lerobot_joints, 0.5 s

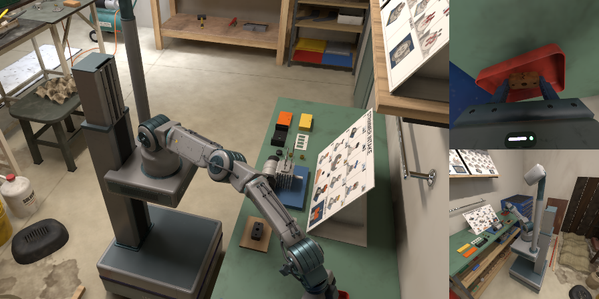R joints 26 74 -37 31 51 61 -35, 745 -429 22, 41 -8 -91, 23 97 1, 61. Torso joints 383. Base. Camera 621 -967 987, -23 74 -63, 96 30 0
{"j1.pos": 25.8, "j2.pos": 73.9, "j3.pos": -37.0, "j4.pos": 30.8, "j5.pos": 50.5, "j6.pos": 60.7, "j7.pos": -35.2, "grip.pos": 55, "t1.pos": 383.4, "forward.pos": 0.0, "left.pos": 0.0, "turn_left.pos": 0.0}

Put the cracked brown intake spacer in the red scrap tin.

{"j1.pos": 25.7, "j2.pos": 73.8, "j3.pos": -36.9, "j4.pos": 31.2, "j5.pos": 50.6, "j6.pos": 60.5, "j7.pos": -35.4, "grip.pos": 67, "t1.pos": 383.4, "forward.pos": -0.1, "left.pos": 0.0, "turn_left.pos": 0.0}
